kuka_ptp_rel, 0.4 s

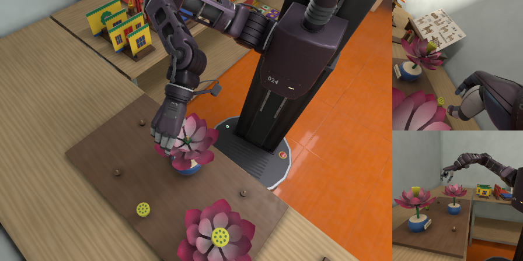R joints 135 52 -123 118 68 -50 60, 533 -153 248, 28 0 -96, 93 27 27, 15, tips 12 20 104, 13 59 105, 6 36 62, -8 34 55, -18 33 49. Torso joints 533. Base. Camera 732 18 752, -46 -24 -86, -52 85 4

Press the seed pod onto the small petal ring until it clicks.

PTP_REL {A1 -7.15, A2 -1.22, A3 1.84, A4 -13.34, A5 17.17, A6 13.43, A7 -38.30}
GRIP(14.3)
SET_thumb({thumb_x 1.1, thumb_y -0.1, thumb_z 0.0})
SET_little({little_x -0.2, little_y 0.0, little_z 1.0})
